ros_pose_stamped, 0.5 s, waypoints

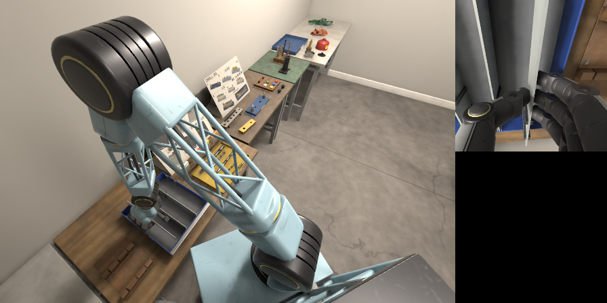R 429 396 89, 12 25 -96, -61 78 13, 0, tips 0 -11 175, 30 9 178, 0 9 177, -30 8 178. Camera 12 176 942, 59 -23 -78, -36 -93 0
pose: {position: {x: 0.4289, y: 0.3958, z: 0.0889}, orientation: {x: -0.313, y: 0.939, z: 0.102, w: 0.100}}
gripper: {position: 0.0000}
thumb: {thumb_x: 0.0000, thumb_y: -0.0115, thumb_z: 0.1753}
index: {index_x: 0.0303, index_y: 0.0086, index_z: 0.1777}
middle: {middle_x: 0.0000, middle_y: 0.0087, middle_z: 0.1772}
ring: {ring_x: -0.0303, ring_y: 0.0084, ring_z: 0.1779}

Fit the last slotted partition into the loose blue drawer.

pose: {position: {x: 0.4280, y: 0.3951, z: 0.0780}, orientation: {x: -0.314, y: 0.937, z: 0.102, w: 0.114}}
thumb: {thumb_x: 0.0000, thumb_y: 0.0134, thumb_z: 0.1614}
index: {index_x: 0.0303, index_y: -0.0045, index_z: 0.1720}
middle: {middle_x: 0.0000, middle_y: -0.0033, middle_z: 0.1717}
ring: {ring_x: -0.0303, ring_y: -0.0063, ring_z: 0.1713}
